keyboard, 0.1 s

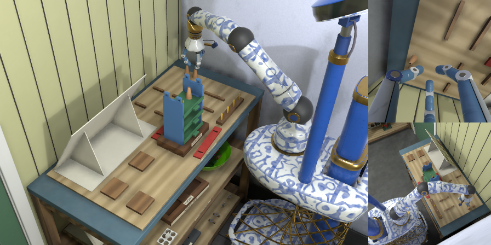R 52 1154 1701, 0 100 3, -68 3 -73, 30, tips 0 -23 147, 20 11 147, -20 11 146. Base. Camera 1290, 0 67 75, 100 0 0

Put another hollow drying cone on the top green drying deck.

> d2 f12 w16 k1 q2
